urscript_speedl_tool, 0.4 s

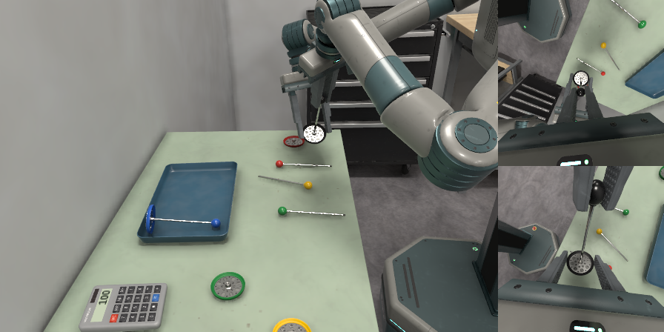R 145 500 984, 13 92 -37, -98 7 -17, 66. L 149 379 917, -3 87 49, -86 23 -46, 20. Camera 609, -4 52 85, 100 7 0

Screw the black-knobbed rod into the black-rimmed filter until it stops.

speedl(in_tool([0.000, 0.000, 0.000, 0.00, 0.00, 0.00]), a=5) # right
rq_move(142) # right
speedl(in_tool([-0.002, 0.001, -0.002, -0.01, 0.01, 0.02]), a=5) # left
rq_move(190) # left
